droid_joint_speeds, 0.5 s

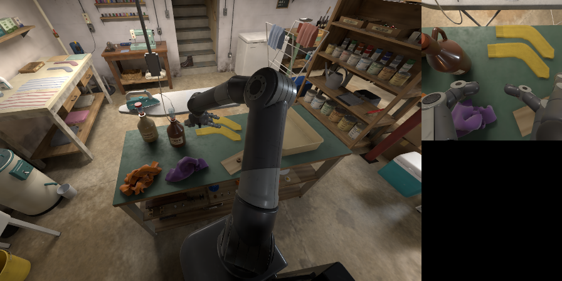R joints 41 41 45 100 126 -39 -24, 737 -113 237, 45 -14 -88, -27 -96 1, 47, tips 0 -36 158, 30 125 157, 0 35 160, -30 125 157. Torso joints 850. Camera 13 124 900, 63 -28 -73, -40 -92 0

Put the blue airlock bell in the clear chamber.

[0.10, -0.09, -0.34, 0.26, -0.34, 0.33, 0.41, 0.68, 0.000, 0.000, 0.000, 0.000, 0.000, 0.000, 0.000, 0.000, 0.000, 0.000, 0.000, 0.000, 0.000]
